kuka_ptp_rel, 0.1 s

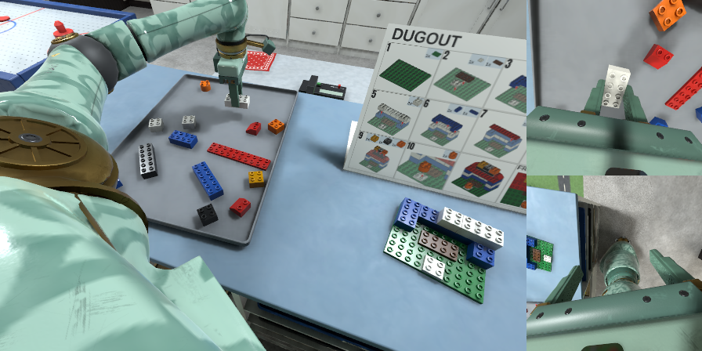R joints 158 75 -98 129 -112 148 -141, 339 -322 296, 0 0 -100, -63 -78 0, 110. L joints 70 74 -48 83 118 -117 -5, 511 545 61, 1 2 -100, -75 -66 -2, 30. Torso joints 179. Base. Head 50 51. Camera 191 58 444, 41 48 -78, 76 -65 0

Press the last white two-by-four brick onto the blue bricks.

L: PTP_REL {A1 0.06, A2 0.27, A3 -0.77, A4 6.04, A5 0.95, A6 -0.41, A7 4.58}
L: GRIP(0.1)
